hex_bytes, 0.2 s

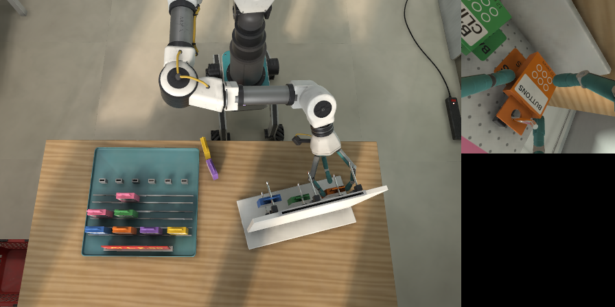R 312 1033 216, 29 75 -60, 80 15 58, 58, tips 0 -38 200, 23 14 198, -34 21 200. Base. Camera 1139, 0 95 30, 100 0 0

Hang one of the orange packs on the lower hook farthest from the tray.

800800800800800800A238007C580283381E8077D781B801800800800
